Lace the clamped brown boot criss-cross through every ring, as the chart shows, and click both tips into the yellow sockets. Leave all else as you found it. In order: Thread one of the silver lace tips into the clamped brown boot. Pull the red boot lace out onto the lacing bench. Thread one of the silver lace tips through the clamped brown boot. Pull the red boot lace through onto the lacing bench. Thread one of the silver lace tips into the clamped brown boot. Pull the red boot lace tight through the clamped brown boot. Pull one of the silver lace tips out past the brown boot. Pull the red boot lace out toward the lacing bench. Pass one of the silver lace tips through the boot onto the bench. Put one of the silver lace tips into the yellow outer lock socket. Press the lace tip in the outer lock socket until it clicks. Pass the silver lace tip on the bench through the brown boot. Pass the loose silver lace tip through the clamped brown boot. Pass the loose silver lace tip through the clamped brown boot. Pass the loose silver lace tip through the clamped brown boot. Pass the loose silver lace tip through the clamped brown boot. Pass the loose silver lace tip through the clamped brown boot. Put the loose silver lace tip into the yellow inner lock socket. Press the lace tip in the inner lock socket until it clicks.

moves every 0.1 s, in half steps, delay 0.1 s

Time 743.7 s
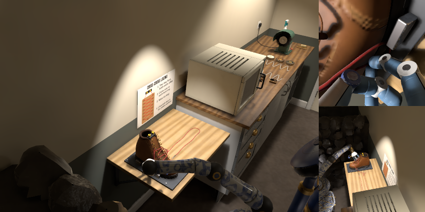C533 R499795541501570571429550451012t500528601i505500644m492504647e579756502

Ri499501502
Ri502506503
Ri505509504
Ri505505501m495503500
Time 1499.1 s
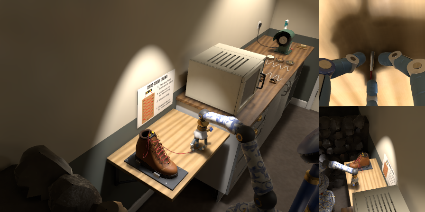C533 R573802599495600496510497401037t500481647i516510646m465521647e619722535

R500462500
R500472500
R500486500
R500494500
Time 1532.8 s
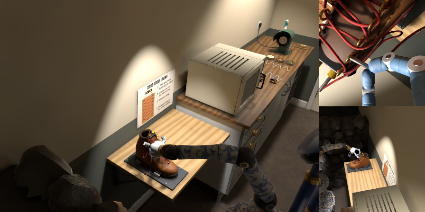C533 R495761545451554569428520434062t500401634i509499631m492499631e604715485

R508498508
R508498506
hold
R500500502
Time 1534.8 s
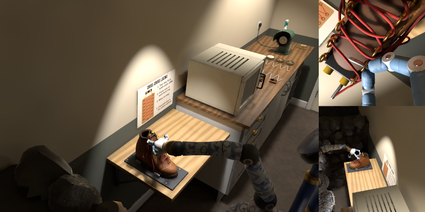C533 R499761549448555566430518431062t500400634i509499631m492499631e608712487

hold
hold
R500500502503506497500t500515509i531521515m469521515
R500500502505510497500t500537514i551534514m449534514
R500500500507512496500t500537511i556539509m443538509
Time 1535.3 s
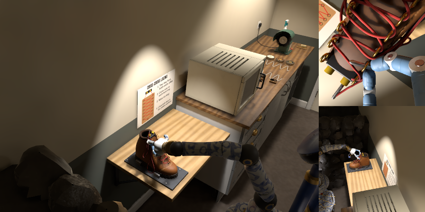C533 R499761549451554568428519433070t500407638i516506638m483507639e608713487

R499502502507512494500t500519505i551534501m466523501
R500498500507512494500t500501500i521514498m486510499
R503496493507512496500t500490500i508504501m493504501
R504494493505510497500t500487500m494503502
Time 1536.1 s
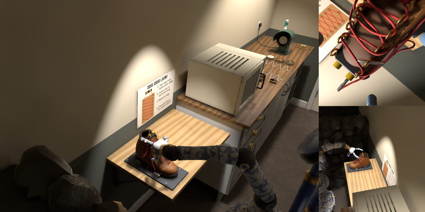C533 R501759547462551577422527443141t500421647i568539646m432539647e604715483

R507490486511496485500
R504496489516496480500
R503498493518494479500
R501498496517494477500
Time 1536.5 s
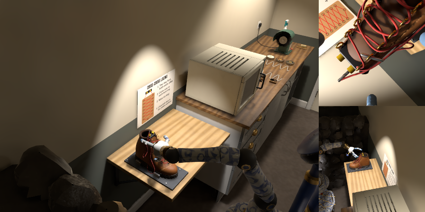C533 R503757544465548580427540444140t500422647i568539646m433539647e604715482

R501498494519494477500
R500500492521494475500
R503502493520494473500
R503500495520494471500
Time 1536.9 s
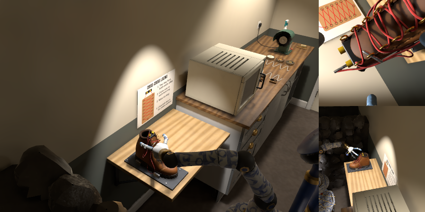C533 R503757543469543585439559448140t500422647i568539646m433539647e602716480

R503500493522494470500
R500500492522496470500
R501500494520496471500
R501500496519496469500
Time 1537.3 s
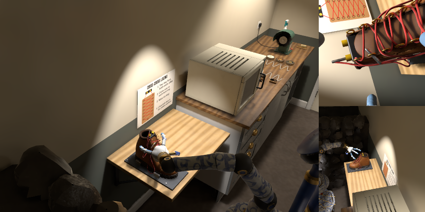C533 R504757542474535590455578456140t500422647i568539646m433539647e600718477

R503500493519496469500
R502500491519498469500
R503500493520498471500
R501502494519498469500
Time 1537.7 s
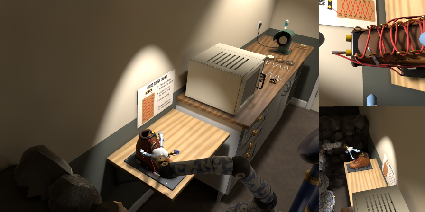C533 R504757541479528594476591467140t500422647i568539646m433539647e597721475

R501500494519498469500
R501500496516500472500
R503500495514500474500
R503502495515502476500
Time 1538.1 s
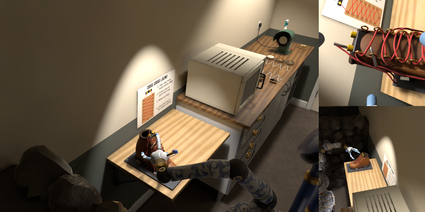C533 R505757540482520596496598479140t500422647i568539646m433539647e594723473

R501502496513502476500
R499500496511500479500
R501498498509500484500
R501500498506500490500
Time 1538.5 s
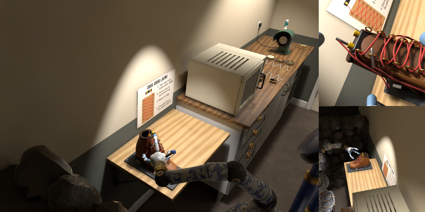C533 R505757539485514598512599488140t500422647i568539646m433539647e592725472

hold
hold
hold
Rt500506501i493496502m506496501
R500498500t500514504i490494503m510494503
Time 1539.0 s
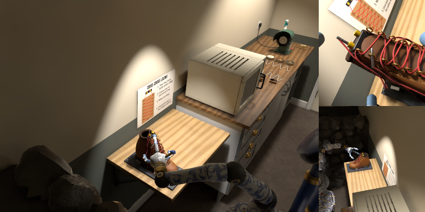C533 R505757539486512598515598490140t500422647i568539646m433539647e591726471

Rt500514504i490494503m510494503
Rt500515503i490494502m510494502
Rt500515503i490494502m510494502
Rt500515502i490494502m510494502
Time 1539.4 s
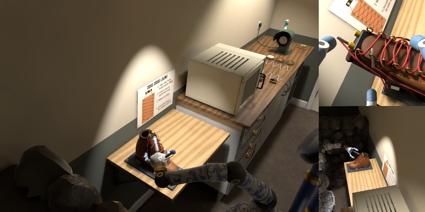C533 R505757539486512598515598490111t500439651i556532649m444532649e591726471

Rt500515501i490494501m510494501
Rt500515500i490494500m510494500
Rt500515499i490494500m510494500
Rt500515499i490494500m510494500
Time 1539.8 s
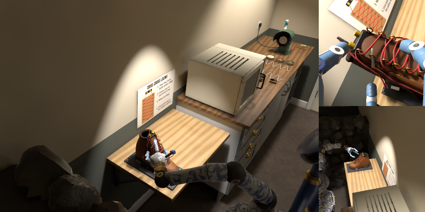C533 R505757539486512598515598490081t500457652i544525650m456525651e591726471

Rt500516497i490494499m510494499
Rt500516496i490494499m509495499
Rt500516496i498499499m501500499
Rt500510497i492496499m505497498
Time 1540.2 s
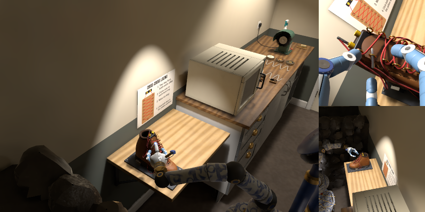C533 R505757539486512598515598490051t500477649i533519650m467519650e591726471

Ri492496499m505498498
Ri493496499m506497498
Ri493496499m505497498
Ri493496499
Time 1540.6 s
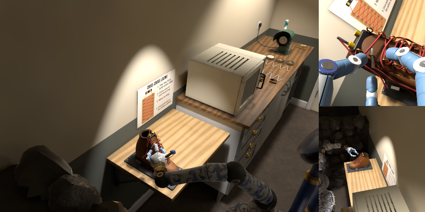C533 R505757539486512598515598490037t500484647i526515649m471517648e591726471

hold
Ri494496499
Ri494496499
Ri494496499
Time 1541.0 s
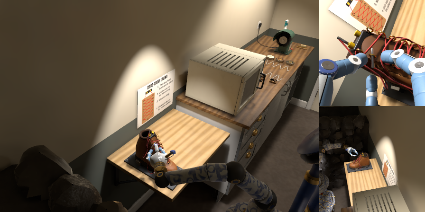C533 R505757539486512598515598490030t500484647i519511648m474515647e591726471

Ri495497499
hold
hold
R498504509499502502500
R493508516
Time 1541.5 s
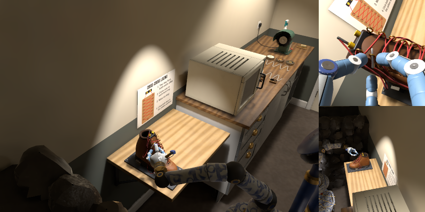C533 R505757539486512598515598490026t500484647i514508647m474515647e591726471

R490512521496502501500
R493514522496502501500
R493512522497502503500
R494508520497502503500
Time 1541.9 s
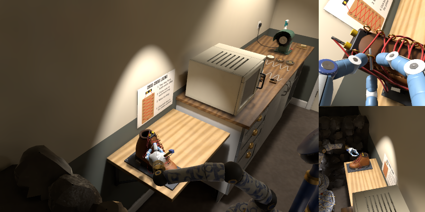C533 R504759542487514598514598487025t500484647i514508647m474515647e589728473

R499502515497504503500
R502498510495504503500
R503494505489504507500
R505492505482502510500
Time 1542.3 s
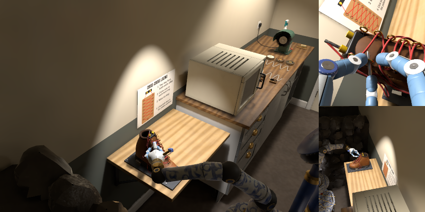C533 R503760546489517598511598484025t500484647i514508647m474515647e588729475

R505494505480498511500
R505494505483496508500
hold
hold
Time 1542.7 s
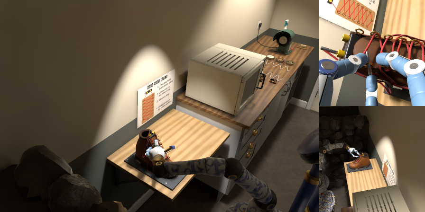C533 R504759546488528595505596473025t500484647i514508647m474515647e591725478

hold
hold
R500500502496496501500
R500500502494492501500
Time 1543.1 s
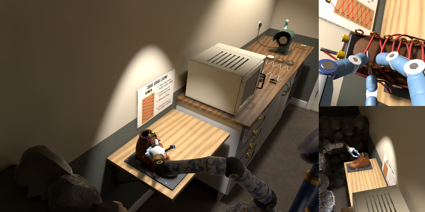C533 R504759547487529595505596472025t500484647i514508647m474515647e591725478

R503498503492488502500
R501498506491486504500
R502498508491486504500
R501498506492486502500
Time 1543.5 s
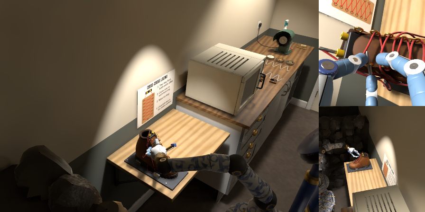C533 R504759547479533592505594467025t500484647i514508647m474515647e595721479

R503498503492486502500
R503498503491484504500
R501498506491484504500
R501500506488486503500
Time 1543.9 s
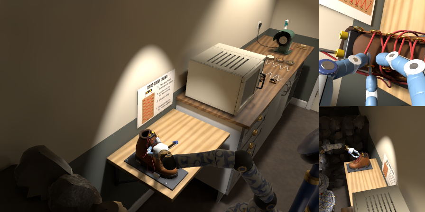C533 R504759548469538587507592462025t500484647i514508647m474515647e601717482

R501500506488486503500
R501498506489486505500
R503498505491488504500
R503498503493490504500
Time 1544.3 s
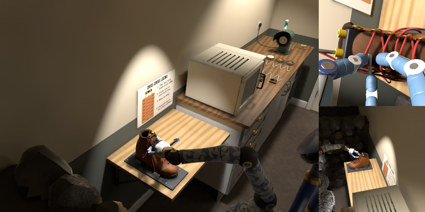C533 R504759549460543581509590456025t500484647i514508647m474515647e607713485

hold
R500500500498498500500
hold
hold
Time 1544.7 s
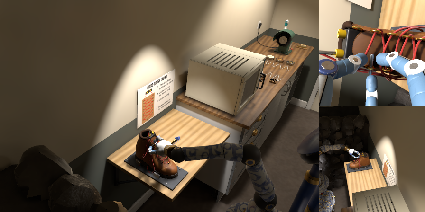C533 R504759549455545577509588454025t500484647i514508647m474515647e609712486

R500500502496498501500
R499502502494494501500
R499502504493492504500
R499502502491492504500
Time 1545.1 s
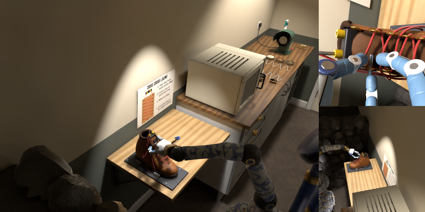C533 R504759549454547575510587452025t500484647i514508647m474515647e610711486

R499500502491494504500
R499500502493494504500
hold
R500500500498498500500
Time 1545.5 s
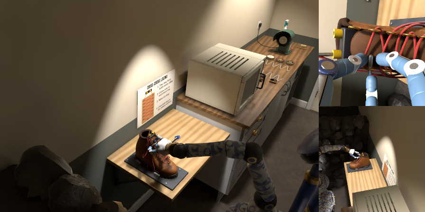C533 R503760550449549570509584447025t500484647i514508647m474515647e612710488

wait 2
R500498502
hold
R500498500
hold
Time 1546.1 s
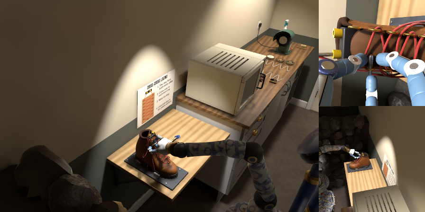C533 R503759550448550569510584447025t500484647i514508647m474515647e613710488

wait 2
Rt500506500i496498500
hold
Ri495498500
hold
Rt500502499i496498499
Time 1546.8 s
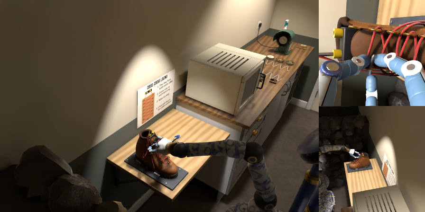C533 R503759550448550569510584447020t500489647i511506647m474515647e613710488

Rt500503499i495497499
Rt500504498i495496498
Rt500505498i495495497
Ri495494496
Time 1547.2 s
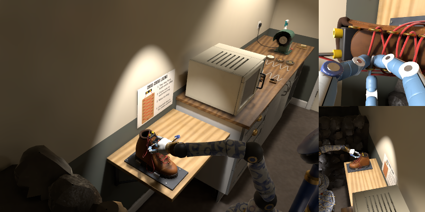C533 R503759550448550569510584447018t500490647i509506647m474515647e613710488

Rt500505498i496494497
hold
hold
Rt500500499i501500499m494504500
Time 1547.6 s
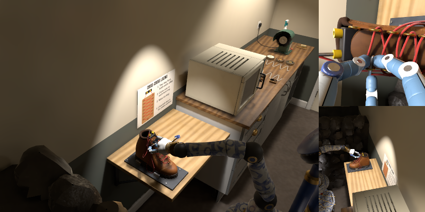C533 R503759550448550569510584447018t500490647i508505647m474515647e613710488

hold
Rt500501499i501500499m494504500
Rt500502499i500498499m494503500
Rt500504499i499497499
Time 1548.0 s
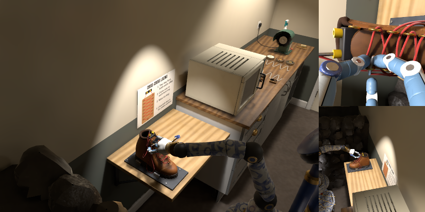C533 R503759550448550569510584447024t500489647i510506647m468519647e613710488

Rt500504500i498496499
hold
hold
hold
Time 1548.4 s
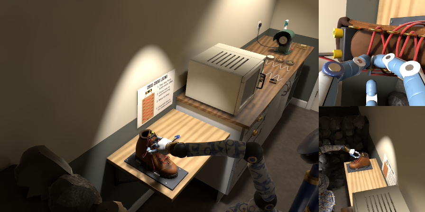C533 R503759550448550569510584447025t500490648i509505647m465520647e613710488

R503498503
R505498505
R508498508
R508496508
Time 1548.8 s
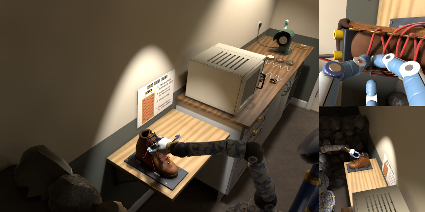C533 R504759550448550569510584447025t500490648i509505647m464520647e613710488

R510496508
R510498508
R510496508
R512496506
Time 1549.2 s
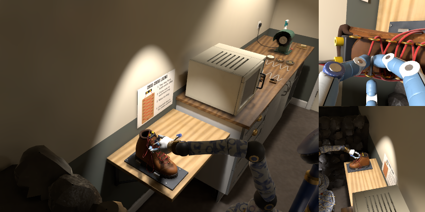C533 R506759552448550569510584447025t500490648i509505647m464520647e615709489

R515494503
R516492498
R516490496
R515490494
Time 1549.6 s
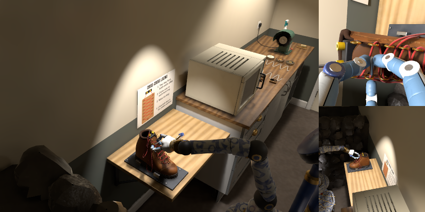C533 R509757552448550569510584447025t500491647i509505647m464520647e617708489

R512494497
hold
hold
R500498500
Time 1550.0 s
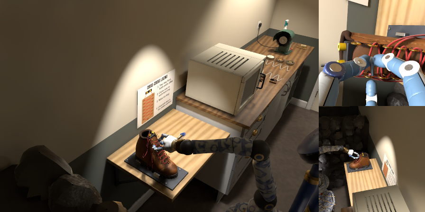C533 R510756552448550569510584447025t500491647i509504647m464520647e620707489

hold
hold
hold
R505498503491502498500
R511494504483504496500
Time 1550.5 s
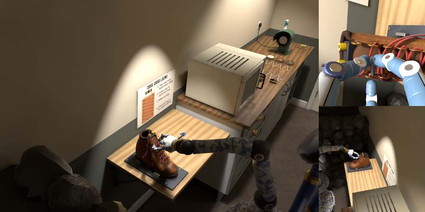C533 R510756552448550569510584446025t500491647i509504647m464520647e620707489

R522488507470506495500
R529486510459508493500
R535490519457508490500
R537498526460506487500
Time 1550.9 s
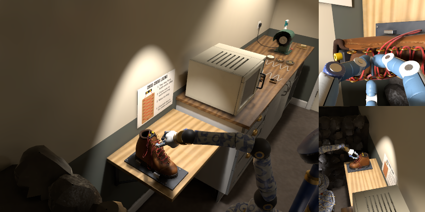C533 R515754553454567558510569428025t500491647i509504647m464520647e621707492

R541506534466504485500
R544510539470502484500
R544514541474502484500
R543520541476502483500
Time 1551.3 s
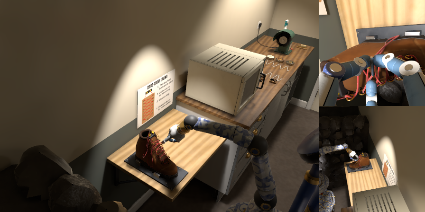C533 R524756560463583541514549414025t500491647i509504647m464520647e620708497

R543528541476504485500
R543536543478504487500
R541542542483504488500
R538546538485504489500
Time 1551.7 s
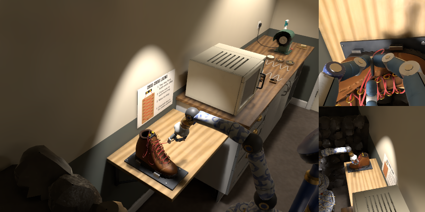C533 R533762568473592528517533407025t500491647i509504647m464520647e617710504

R537548537485506489500
R537550537485506489500
R535552535488504491500
R532554532488504491500
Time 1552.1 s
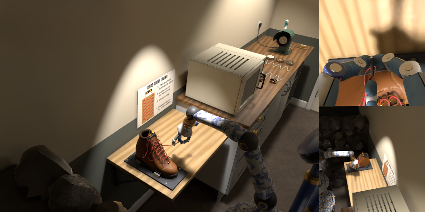C533 R541773576481596519516522404025t500491647i509504647m464520647e614713510

R527554529489504490500
R525552527489504490500
R524552523492502492500
R522554524492502492500e480518521
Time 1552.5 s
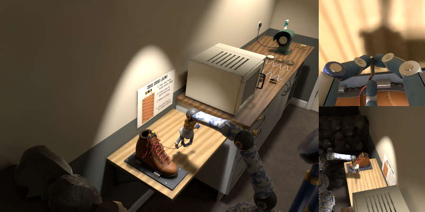C533 R547784582488599512514513402025t500491647i509504647m464520647e611716516

R520556522492502492500
R519554520492502492500
R516542517494502493500
R511530512497502495500
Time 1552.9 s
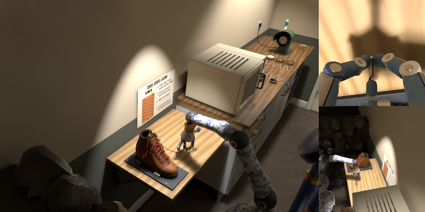C533 R551795586494600506514507401025t500491647i509504647m464520647e607720521

R505516505
hold
hold
hold
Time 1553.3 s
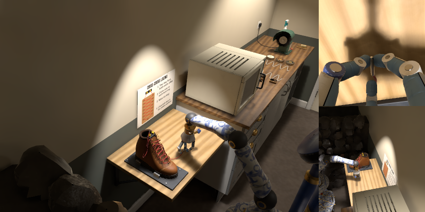C533 R552798587496600505513506401025t500491647i509504647m464520647e606722523

hold
hold
hold
hold
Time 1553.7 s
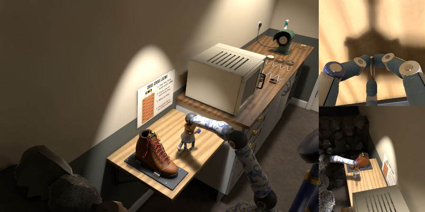C533 R552798587496600505513506401025t500491647i509504647m464520647e606722523

R505506505496500501500
R509512510494500501500
R514516515492500502500
R514516515492500502500
